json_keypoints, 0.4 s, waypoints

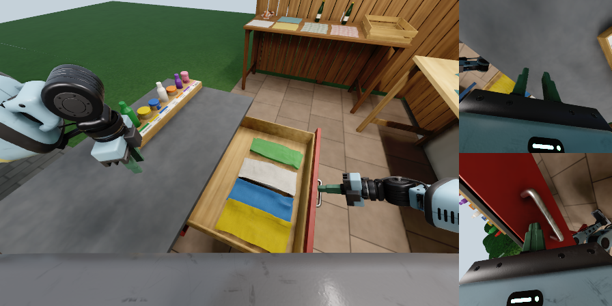R 449 -361 739, 29 77 -57, -53 -36 -77, 0. L 427 251 950, 1 0 -100, 98 20 1, 28. Base. Head 0 52. Camera 191 0 1297, 61 0 -79, 0 -100 0
{"right": {"points": [413.5, -453.2, 807.0, 454.1, -357.1, 746.9, 443.6, -364.4, 731.5]}, "left": {"points": [425.8, 251.3, 1069.5, 450.5, 255.7, 949.7, 403.2, 246.0, 949.4]}, "base": [0.0, 0.0, 0.000], "head": [-0.001, 0.908]}

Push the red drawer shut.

{"right": {"points": [415.9, -447.4, 807.8, 456.4, -351.3, 747.7, 445.9, -358.5, 732.3]}, "left": {"points": [426.3, 251.5, 1068.8, 450.9, 255.9, 949.0, 403.7, 246.2, 948.6]}, "base": [-0.1, 0.0, 0.000]}
